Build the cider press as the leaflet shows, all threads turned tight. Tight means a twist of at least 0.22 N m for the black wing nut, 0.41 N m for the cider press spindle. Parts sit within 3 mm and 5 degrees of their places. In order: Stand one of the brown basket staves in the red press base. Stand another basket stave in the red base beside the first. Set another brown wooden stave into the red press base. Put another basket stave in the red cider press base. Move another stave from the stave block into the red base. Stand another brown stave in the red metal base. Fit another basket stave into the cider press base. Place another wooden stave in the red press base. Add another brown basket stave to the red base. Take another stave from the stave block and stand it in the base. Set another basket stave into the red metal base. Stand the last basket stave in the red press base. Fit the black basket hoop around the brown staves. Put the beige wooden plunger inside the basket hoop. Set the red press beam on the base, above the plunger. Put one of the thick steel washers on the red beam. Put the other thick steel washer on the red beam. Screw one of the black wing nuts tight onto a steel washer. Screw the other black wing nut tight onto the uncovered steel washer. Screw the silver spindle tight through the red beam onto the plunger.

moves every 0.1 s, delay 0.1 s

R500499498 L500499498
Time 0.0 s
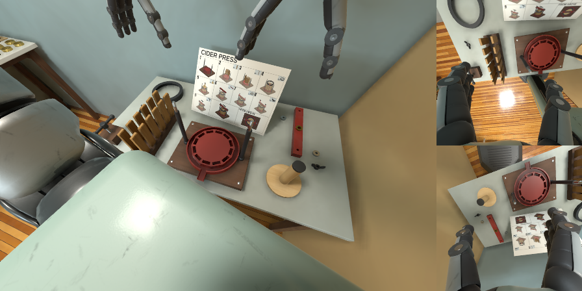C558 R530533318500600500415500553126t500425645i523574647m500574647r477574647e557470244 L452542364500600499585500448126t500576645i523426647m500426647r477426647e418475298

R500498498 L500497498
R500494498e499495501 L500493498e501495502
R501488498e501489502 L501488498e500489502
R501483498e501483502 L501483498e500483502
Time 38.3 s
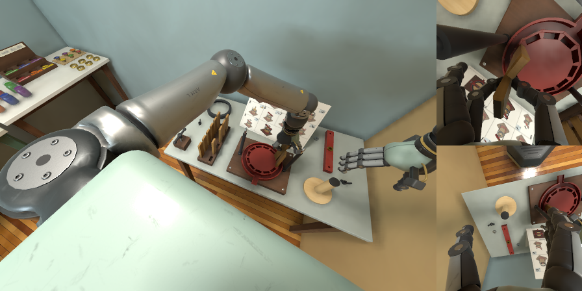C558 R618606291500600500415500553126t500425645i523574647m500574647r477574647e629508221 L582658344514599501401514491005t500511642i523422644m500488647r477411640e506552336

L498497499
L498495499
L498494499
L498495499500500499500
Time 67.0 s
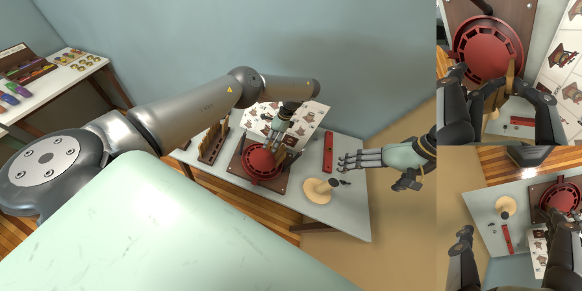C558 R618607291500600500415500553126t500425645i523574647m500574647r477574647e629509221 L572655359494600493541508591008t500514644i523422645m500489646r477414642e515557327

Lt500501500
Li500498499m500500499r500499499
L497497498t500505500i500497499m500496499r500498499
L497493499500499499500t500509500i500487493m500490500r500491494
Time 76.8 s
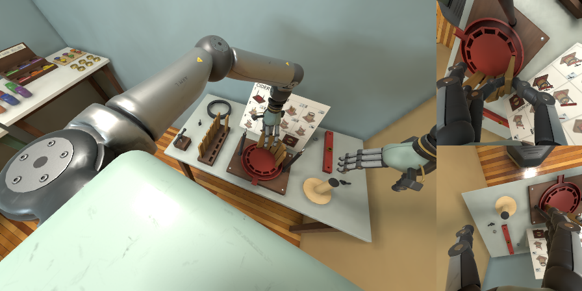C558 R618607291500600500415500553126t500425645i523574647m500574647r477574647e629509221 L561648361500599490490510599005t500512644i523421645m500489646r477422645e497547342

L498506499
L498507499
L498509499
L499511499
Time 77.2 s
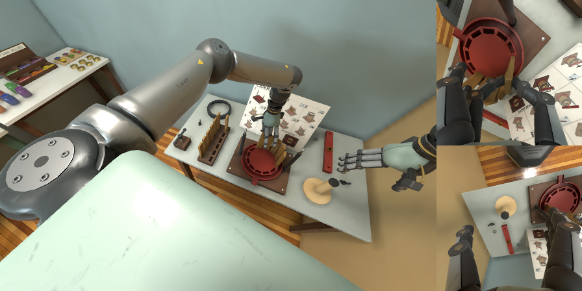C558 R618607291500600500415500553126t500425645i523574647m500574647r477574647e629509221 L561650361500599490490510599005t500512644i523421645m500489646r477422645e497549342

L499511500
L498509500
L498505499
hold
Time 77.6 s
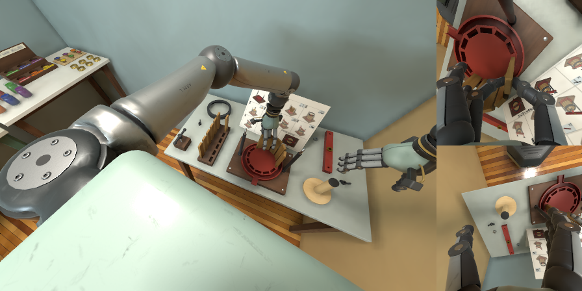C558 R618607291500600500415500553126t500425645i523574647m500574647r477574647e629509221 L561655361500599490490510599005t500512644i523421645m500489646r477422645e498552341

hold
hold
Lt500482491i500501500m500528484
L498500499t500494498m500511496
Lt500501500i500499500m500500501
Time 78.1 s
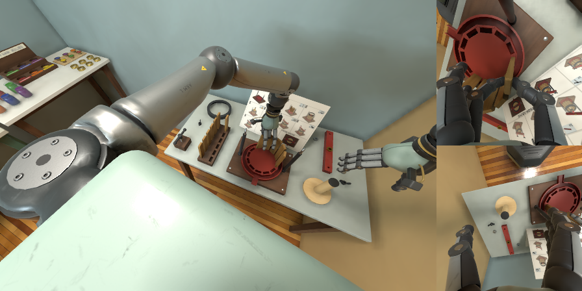C558 R618607291500600500415500553126t500425645i523574647m500574647r477574647e629509221 L562655361500599490490510599006t500512644i523422645m500488646r477422645e499552341

Li500499500m500499500
Lt500501500
Lm500500499
L498498499t500503499i500499499m500498499r500498499
L498494499500502500500t500508500i500491495m500494500r500491496
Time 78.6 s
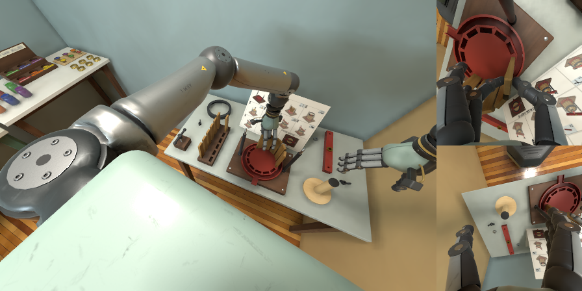C558 R618607291500600500415500553126t500425645i523574647m500574647r477574647e629509221 L562655361500599490490510599010t500514644i523421645m500486647r477422645e498552341

L498482500500509500500t500510500i500486492m500492500r500487493
L497470501500518500500t500507501i500484490m500495501r500486492
L497462503500525500500i500486490r500487491
L495459504500529500500i500489492r500489492
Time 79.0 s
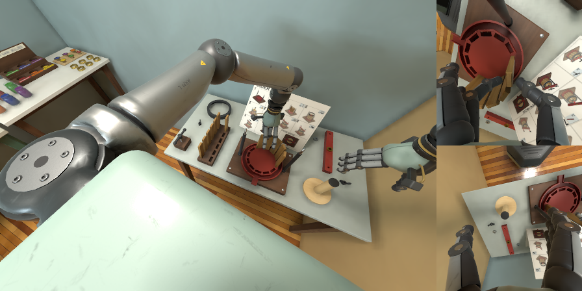C558 R618607291500600500415500553126t500425645i523574647m500574647r477574647e629509221 L561649362499599490504510599024t500522644i523409638m500480646r477410639e498547341

L493462508501530500500r500491493
L492468513501531500500i500496497
L487475522500531500500
L482481530500531500500
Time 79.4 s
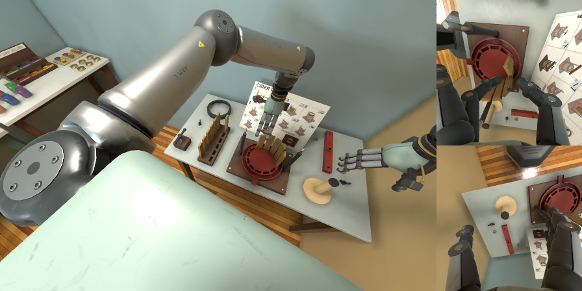C558 R618607291500600500415500553126t500425645i523574647m500574647r477574647e629509221 L559633366494600492547510588026t500523645i523398630m500479647r477399630e499534339

L477494538500531500500e504504498
L473505543500531500500e504516501
L467512540500532500500e497519506
L462512534501532500500e486517512
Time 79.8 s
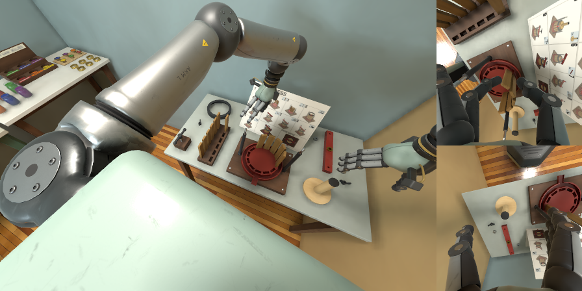C558 R618607291500600500415500553126t500425645i523574647m500574647r477574647e629509221 L550630382492599494582510557026t500523645i523398629m500479647r477398630e500534339

L453514527501532500500e471511518
L450513519500531500500e461504520
L452514514500531500500e462505517
L457516512500531500500e465509514
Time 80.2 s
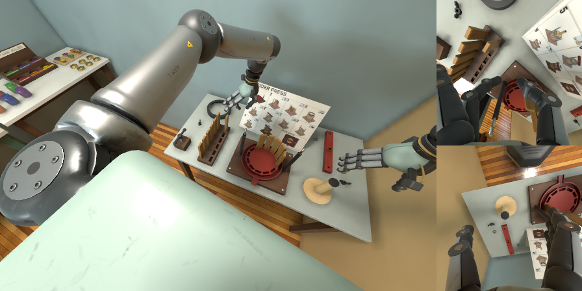C558 R618607291500600500415500553126t500425645i523574647m500574647r477574647e629509220 L532636395491600499599509513026t500523645i523398629m500479647r477398630e487537346

L464522509500529500500e470514511
L472526507500526500500e478519508
L482526504500520500500e488520505
L494520501501512500500e499516502
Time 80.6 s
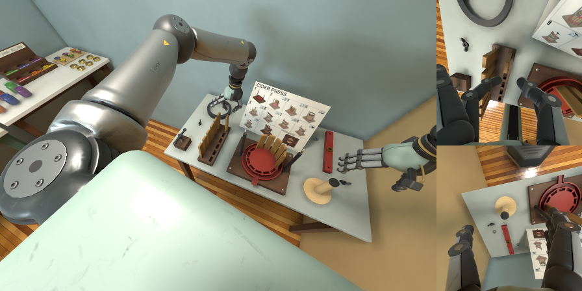C558 R618607291500600500415500553126t500425645i523574647m500574647r477574647e629509221 L517645400491600502595509470026t500523645i523398629m500479647r477398630e472542351

L498513499e503515499
L499505498500501500500
hold
L499499499
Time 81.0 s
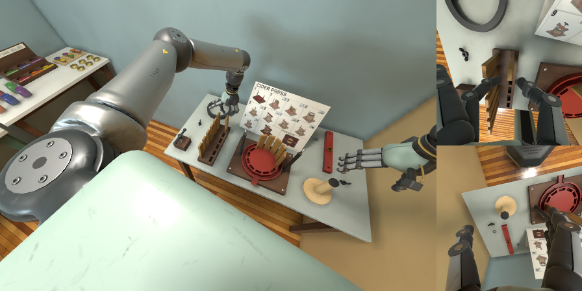C558 R618607291500600500415500553126t500425645i523574647m500574647r477574647e629509220 L515652400492600504591509459026t500523645i523398629m500479647r477398630e471547352

hold
hold
hold
hold
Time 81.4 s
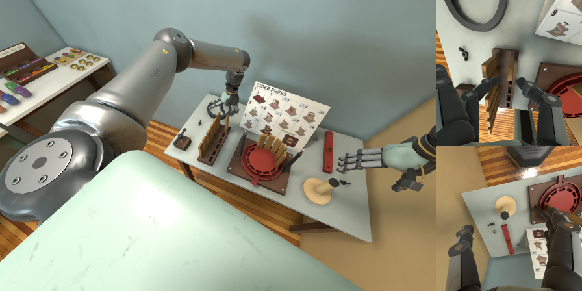C558 R618607291500600500415500553126t500425645i523574647m500574647r477574647e629509220 L515652400492600503591509460026t500523645i523398629m500479647r477398630e471547352

L500499498
hold
hold
hold
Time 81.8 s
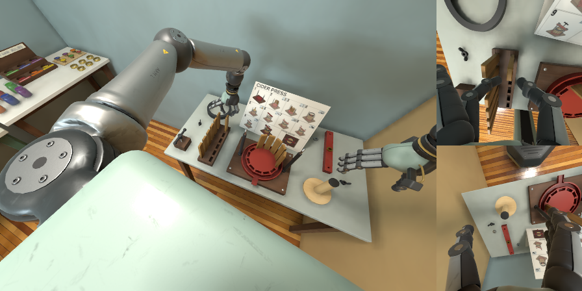C558 R618607291500600500415500553126t500425645i523574647m500574647r477574647e629509221 L515652400492600503591509460026t500523645i523398629m500479647r477398630e471547352

L499509498
L498519498
L498521498
L499518499t500498500m500503500
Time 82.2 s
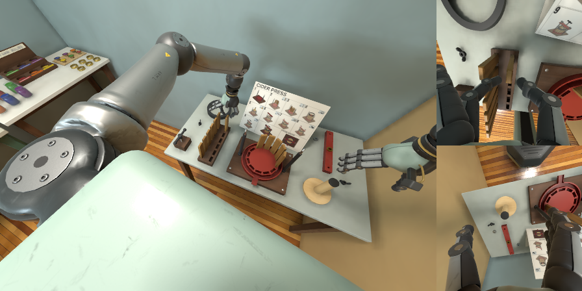C558 R618607291500600500415500553126t500425645i523574647m500574647r477574647e629509221 L515656400492600503591509460026t500523645i523398629m500479647r477398630e472550352

L499511499t500495500m500506500
L499505498
L499501499t500495500m500506500
Lt500495500m500506500
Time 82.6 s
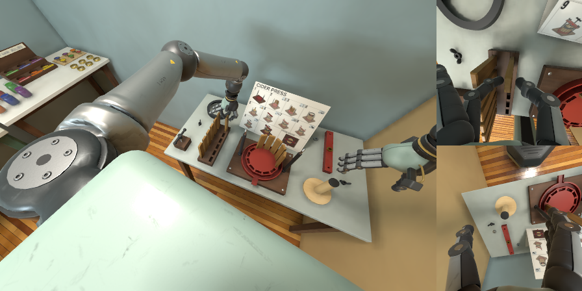C558 R618607291500600500415500553126t500425645i523574647m500574647r477574647e629509220 L515662400492600503591509460018t500520645i523398629m500483647r477398630e473554351

Lt500495500m500506500
Lt500495500m500506499
Lt500499500m500503499
Lt500491496i500501501m500516492r500502502
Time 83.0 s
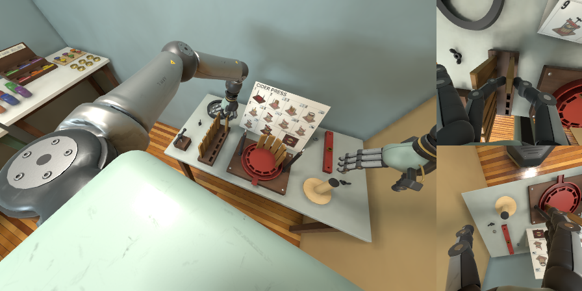C558 R618607291500600500415500553126t500425645i523574647m500574647r477574647e629509221 L515662400492600503591509460009t500515645i523398629m500488647r477398630e473554351

L499497499t500482491i500504504m500529483r500506505
L499486499t500475486i500508506m500537475
L500474497500501500500i500507506m500536477r500506505
L505468491500503500500i500506505r500506505
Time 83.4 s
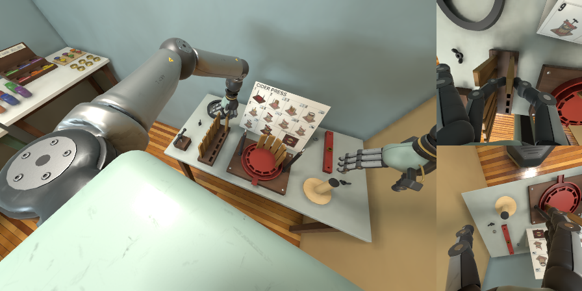C558 R618607291500600500415500553126t500425645i523574647m500574647r477574647e629509220 L515658400492600504591509459005t500513644i523403634m500490646r477403634e473552351

L512467483500506500500i500507505m500536477r500507505
L522475471500511500500t500477488i500506504
L531483461500515500500
L535488456500516500500i500505503r500505503
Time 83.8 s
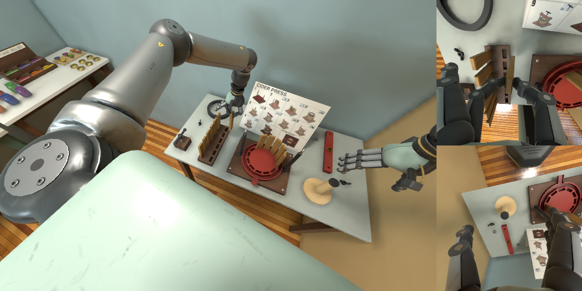C558 R618607291500600500415500553126t500425645i523574647m500574647r477574647e629509220 L523646391493600505585509448005t500513644i523410639m500490646r477410639e470543352

L535491456500515500500i500505503r500505503
L536492456500515500500
L536493456499514500500i500504502r500504502
L534495458499514500500
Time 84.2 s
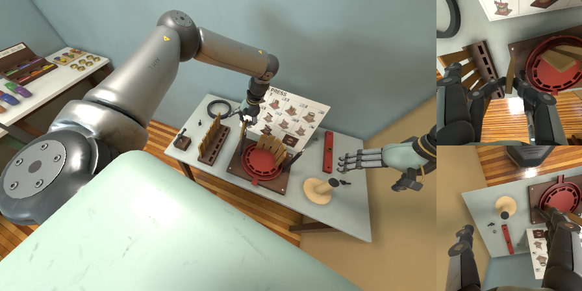C558 R618607291500600500415500553126t500425645i523574647m500574647r477574647e629509221 L538643372494600507571509430005t500513644i523415642m500490646r477415642e477539350

L530499462500514500500i500503501r500503501
L520505474500510500500i500503501r500503501
L508510488499505500500i500503501r500503501
L502508496i500504501r500504502
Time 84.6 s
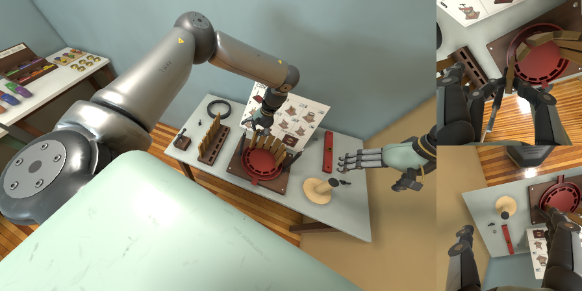C558 R618607291500600500415500553126t500425645i523574647m500574647r477574647e629509221 L549644359494600507558509419005t500513644i523419644m500490646r477419644e486538347

L500504498500500499500
hold
L498499499
hold
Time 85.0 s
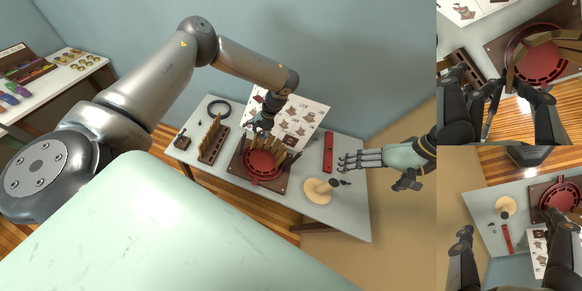C558 R618607291500600500415500553126t500425645i523574647m500574647r477574647e629509221 L550646358495600507557509419005t500513644i523423645m500490646r477422645e488540346

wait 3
L498499500
L498499500
L498499500
hold
hold
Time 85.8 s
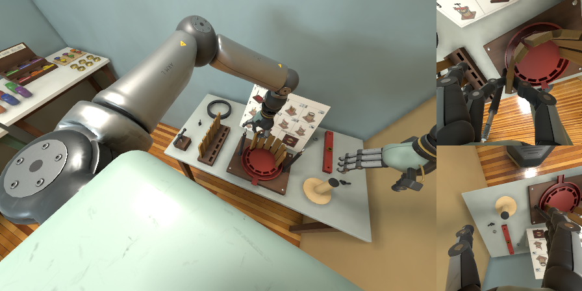C558 R618607291500600500415500553126t500425645i523574647m500574647r477574647e629509221 L550645358495600507557509419005t500513644i523423645m500490646r477422645e487540346

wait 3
L500502499
L501504498501499500500
L501504497
hold
L499500499
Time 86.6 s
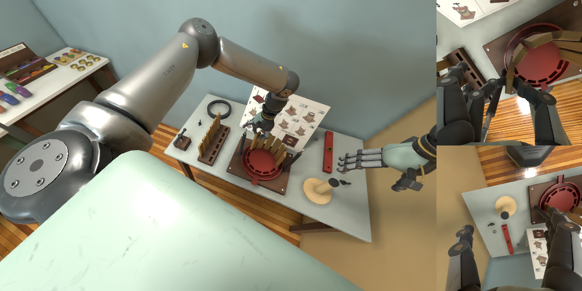C558 R618607291500600500415500553126t500425645i523574647m500574647r477574647e629509221 L551647358495600508558509419005t500513644i523423645m500490646r477422645e489541346

L499500499
hold
hold
hold
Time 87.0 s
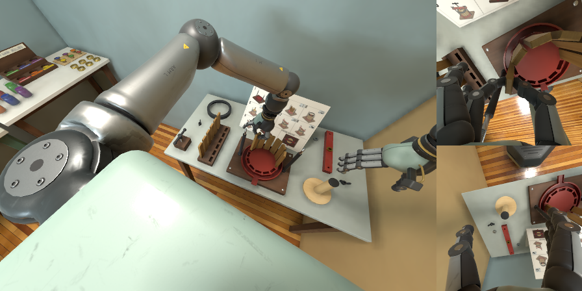C558 R618607291500600500415500553126t500425645i523574647m500574647r477574647e629509221 L551647358495600508558509419005t500513644i523423645m500490646r477422645e489541346

L498501499
L498504499
L499506499
L499507499
L499509499
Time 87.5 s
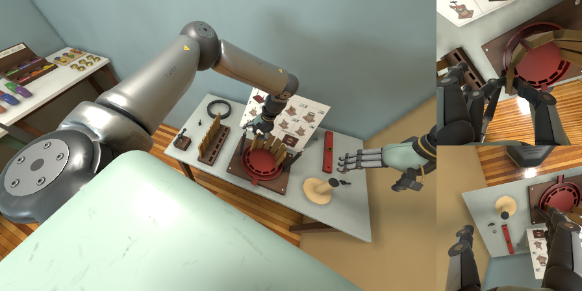C558 R618607291500600500415500553126t500425645i523574647m500574647r477574647e629509221 L551649357495600508558509419005t500513644i523423645m500490646r477422645e489542346

L499511500
L499511500500501500500
L498509499
L498505499
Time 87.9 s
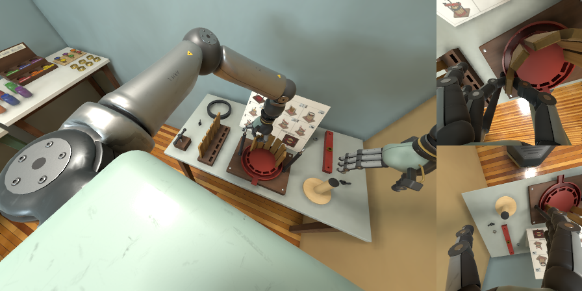C558 R618607291500600500415500553126t500425645i523574647m500574647r477574647e629509221 L551654358495600508558509419005t500513644i523423645m500490646r477422645e490545345

hold
hold
L499500500t500488495m500520491
L499499500t500501500m500501500
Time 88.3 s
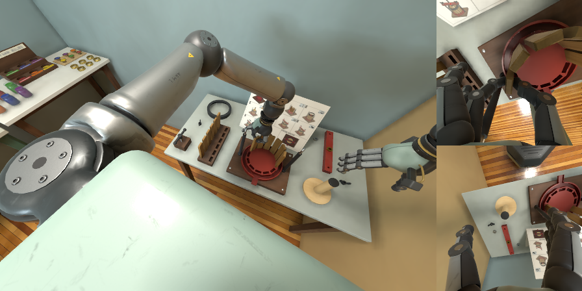C558 R618607291500600500415500553126t500425645i523574647m500574647r477574647e629509221 L551655358495600508557509419005t500513644i523423645m500490646r477422645e490546346

Lm500499500
hold
Lt500500499m500500499
Lt500501500i500498499m500500499r500498499
L498498499t500505500i500495498m500495499r500495498
L498495500500498500500t500510501i500488494m500490500r500486492
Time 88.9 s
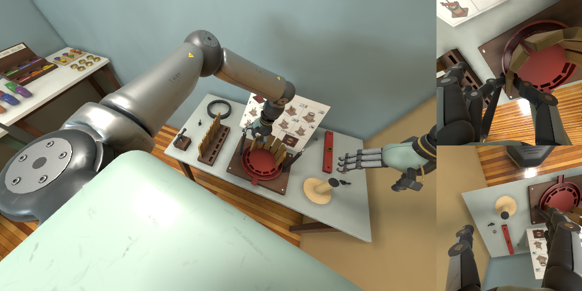C558 R618607291500600500415500553126t500425645i523574647m500574647r477574647e629509221 L551655357495600508557509419011t500516644i523422644m500487646r477422645e490546345

L498487501498487501500i500483490m500491500r500484490
L496479503497475502500t500505501m500495501r500484489
L494476505496469503500t500501500i500490493r500488492
L490477508495467503500t500499500i500493495r500492494e503490498
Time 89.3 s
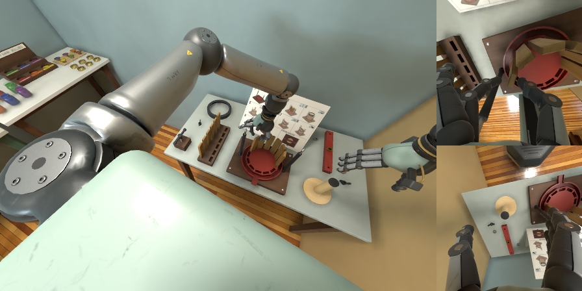C558 R618607291500600500415500553126t500425645i523574647m500574647r477574647e629509221 L550649358491600503576509435027t500524645i523406635m500479647r477405635e490545345

L486481511494467503500i500495496r500495496e501490499
L483484515494466502500i500496497e496492501
L483489514494466501500i500496497e491498504
L484492512494467500500r500499499e490499504
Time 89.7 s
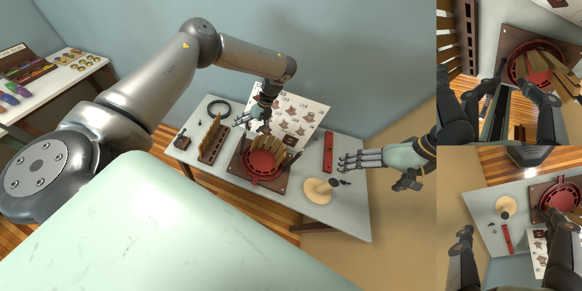C558 R618607291500600500415500553126t500425645i523574647m500574647r477574647e629509221 L544641364489599490598509480027t500523645i523400631m500479647r477398630e489540346

L484494512494467500500
L483496513494466499500
L482498513494466498500
L481498515494466497500
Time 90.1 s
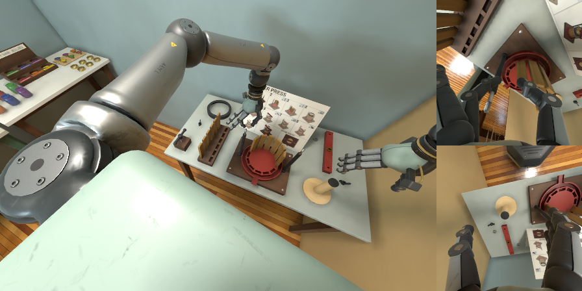C558 R618608291500600500415500553126t500425645i523574647m500574647r477574647e629509221 L538640369498597477595508529026t500523645i523397629m500479647r477398629e480542349

L480499515495466496500
L478500515495467496500
L477500516495466496500
L478501517496467495500
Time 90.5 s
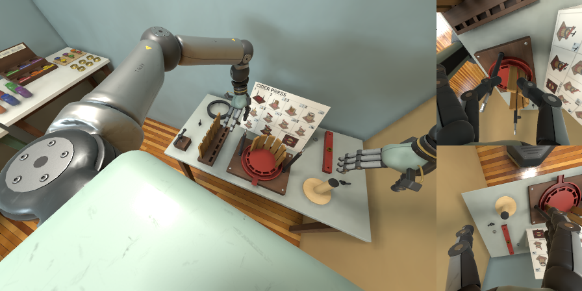C558 R618607291500600500415500553126t500425645i523574647m500574647r477574647e629509221 L531640376516595474569508572026t500523645i523397629m500479647r477397629e463547353

L476502518497466495500
L476502517498467494500
L476503518499466494500
L477503517499467494500
